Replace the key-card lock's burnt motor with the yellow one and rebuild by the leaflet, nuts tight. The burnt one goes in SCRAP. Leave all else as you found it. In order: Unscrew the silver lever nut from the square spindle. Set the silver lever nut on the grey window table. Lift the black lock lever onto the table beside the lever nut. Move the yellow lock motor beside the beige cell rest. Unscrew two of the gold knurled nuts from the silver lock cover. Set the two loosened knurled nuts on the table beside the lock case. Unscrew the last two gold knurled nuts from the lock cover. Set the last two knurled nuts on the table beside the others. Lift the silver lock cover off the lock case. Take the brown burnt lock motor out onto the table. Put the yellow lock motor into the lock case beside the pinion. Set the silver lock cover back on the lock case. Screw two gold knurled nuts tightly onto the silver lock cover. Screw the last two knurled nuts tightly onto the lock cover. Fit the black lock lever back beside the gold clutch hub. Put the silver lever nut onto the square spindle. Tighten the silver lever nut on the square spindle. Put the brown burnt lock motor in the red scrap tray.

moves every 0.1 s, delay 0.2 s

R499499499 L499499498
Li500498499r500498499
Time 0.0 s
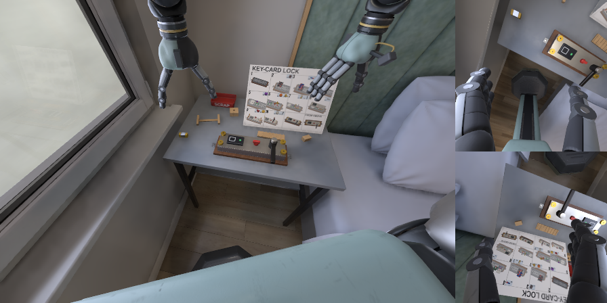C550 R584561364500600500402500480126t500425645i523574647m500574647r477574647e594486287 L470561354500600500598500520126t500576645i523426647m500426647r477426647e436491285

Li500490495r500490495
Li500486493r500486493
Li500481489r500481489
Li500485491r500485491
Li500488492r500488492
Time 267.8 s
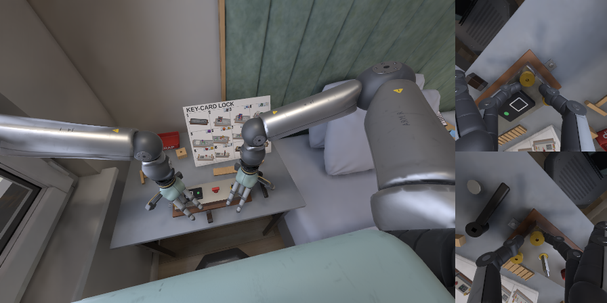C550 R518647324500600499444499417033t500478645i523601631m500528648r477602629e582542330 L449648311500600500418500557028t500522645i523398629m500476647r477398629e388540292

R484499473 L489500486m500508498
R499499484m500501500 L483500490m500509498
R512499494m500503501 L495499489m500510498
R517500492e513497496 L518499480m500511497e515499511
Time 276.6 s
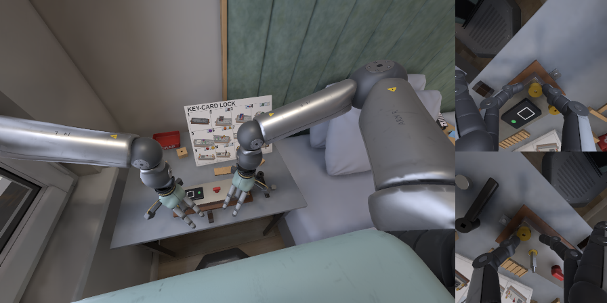C550 R516646318500600501444501417033t500471646i523601631m500521647r477601631e580541330 L453647305500600500418500557030t500528646i523398629m500480647r477398629e390539292

R518500516t500512498 L490498522t500487498
R515500526t500511498 L481498520t500483497
R501500515t500503499 L488499508t500488496i500502501m500525492r500501501
R489500505t500499500e486497504 L494499496t500483492i500506505m500552479r500504504
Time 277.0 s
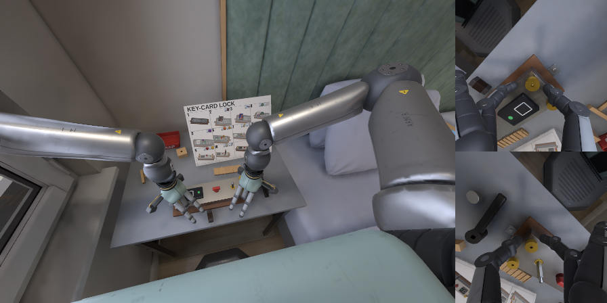C550 R522646321500600500443500418027t500477645i523601631m500522647r477601631e585542329 L450647310500600499418501557044t500526645i523398629m500464649r477398629e390539294

R485500506t500497500 L492499491t500476486i500506505m500565464r500506505
R486499511m500496499 L486499494t500480489i500506505m500557466r500507506
R490499516m500493498 L482499497t500511505i500495496m500498501r500496497
R489500505m500490497 L492500496t500519509m500493503e496497496
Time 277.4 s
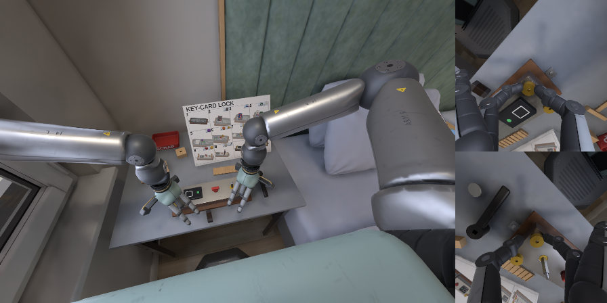C550 R518646323500600500444499417033t500478645i523601631m500528648r477601631e582541330 L447647306501600499418501558013t500512639i523403634m500481645r477402633e385539290

R480500482m500489497 L517500485t500519508m500484506r500496496
R484499474m500495499 L527500483t500508503m500482506r500496497
R502498484m500501501 L514499498m500494501
R514499498500487500500 L501499512500498500500m500501500r500497497
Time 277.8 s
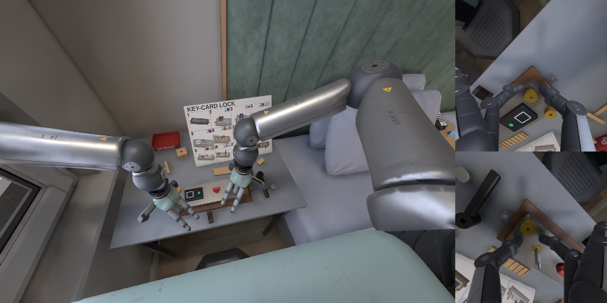C550 R512647320500600499444500417025t500477645i523601631m500520645r477601630e577542330 L450647301500600500418500557027t500523645i523398630m500479647r477400632e386539289

R519500502499463499500t500501500m500502501 L497499517500494500500t500498499m500503499
R515500502499447500500e511492496 L498498513500494500500
R508500501500442500500m500501500e502490498 L499499505
R501499500500455500500e499493500 L499499501501499500500
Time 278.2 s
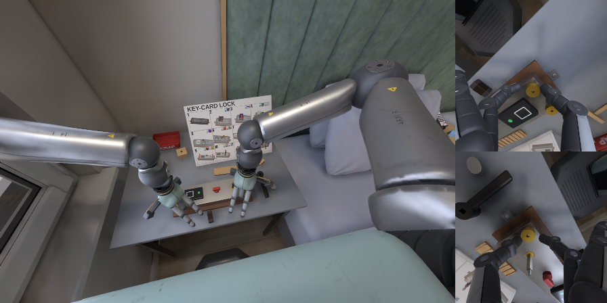C550 R516646320500600500477500403028t500476645i523601631m500521647r477601630e579541330 L450647305500600500415500552029t500524645i523398629m500477647r477397629e388539291

R499499500500478500500
hold
L500500499
hold
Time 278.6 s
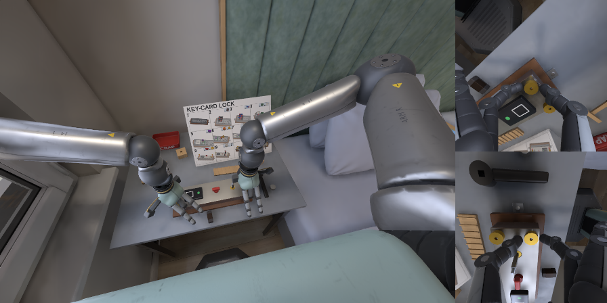C550 R517647321500600500529500404028t500476645i523601631m500522647r477601630e579538330 L450647306500600500414500551028t500523645i523398629m500478647r477397629e388540291

R501499498500500500500
R501499498500498500500 L501499499500498500500
L501499499500497500500
R501500499500499500500 L501500500
hold
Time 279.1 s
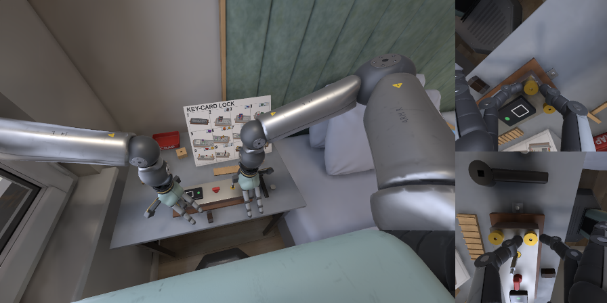C550 R517647320500600500530500405028t500476645i523601631m500522647r477601630e580538329 L450647306500600500413500550028t500523645i523398629m500478647r477397629e387540291

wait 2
Rt500503500m500497500r500501499 Lt500497500m500503500
Rt500505500m500495500 Lt500496500m500505500
Rm500495500 Lt500496500m500505500
Rt500502499m500496499 Lt500499500m500501500
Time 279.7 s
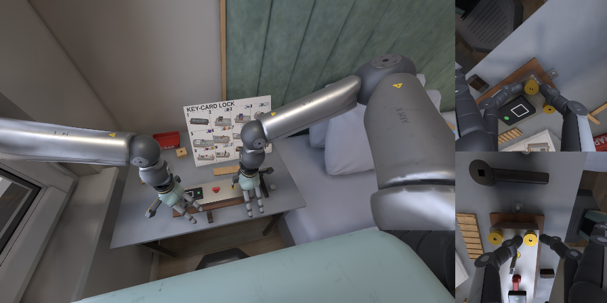C550 R517647320500600500531500405027t500477645i523601631m500521647r477601631e580539329 L450648306500600500413500549027t500523645i523398629m500478647r477397629e388540291

R500499499t500512495i500499500m500481492r500499500 Lt500488495i500503502m500518492r500503503
Rt500524489i500497503m500466481r500497502 Lt500476489i500506505m500535480r500506505
Rt500529484i500494505m500459473r500495504 Lt500469483i500506505m500544470r500506505
Rt500529484i500494505m500459473r500495504 Li500506505m500543472r500506505
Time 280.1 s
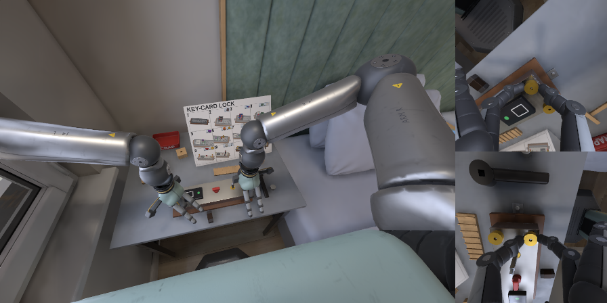C550 R517647320500600500531500405019t500480644i523599632m500516646r477598633e580539329 L450648306500600500413500549019t500520644i523400631m500483646r477398630e388540291

R500499499500505500500t500530485i500494505m500458473r500496503 L500498498500506500500t500469483i500506505m500543471r500506505
R500498499500515500500t500530485i500495504m500457472 L500498498500516500500t500470484i500507505r500507505
R500498499501523500500t500530484i500496502m500457471r500498501 L500498498500523500500i500507504r500507505
R500498499501525500500 L501498499500525500500e503494501
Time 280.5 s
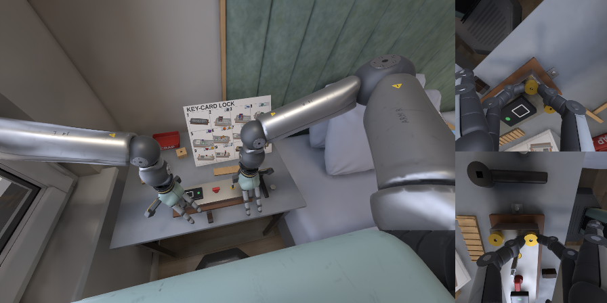C550 R517647320500600499525499403017t500482644i523592638m500516645r477591639e580539329 L450648306500600500416500555017t500519644i523406637m500484645r477406636e388540291

R500498499500519500500 L501498499500519500500i500506503m500543472r500505503
R500498499500510500500t500529485m500457472r500496502 L501498499501510500500i500507504r500503502
Ri500504498r500495503
Rr500494503 L500498499500500500500i500506503m500542472r500502501
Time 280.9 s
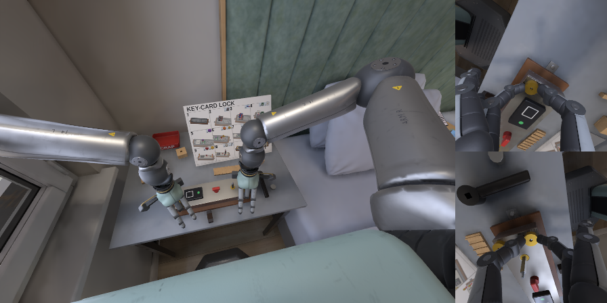C550 R517647320500600499494499400017t500482644i523585643m500516645r477589640e581540329 L450647306500600500437500577016t500519644i523415641m500484645r477413641e388538291

Lr500501500
Rm500458472r500496502
Ri500499500r500496502 Lt500470484r500502501
Li500501500r500504502
R500497498i500498501r500497501 L501497499
